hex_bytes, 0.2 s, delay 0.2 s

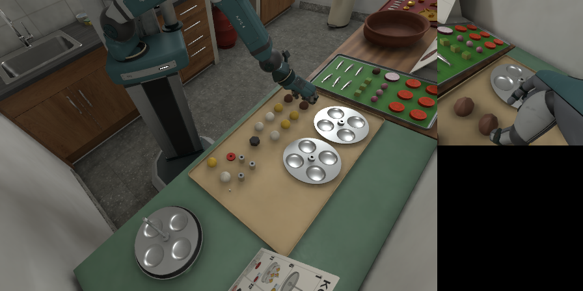R 253 639 678, 21 94 27, 79 0 -62, 32, tips 16 14 124, 15 79 126, 7 43 74. Camera 705, -11 79 60, 99 14 0

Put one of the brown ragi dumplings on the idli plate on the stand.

80480081F800800800AA5800800800800800800800800800
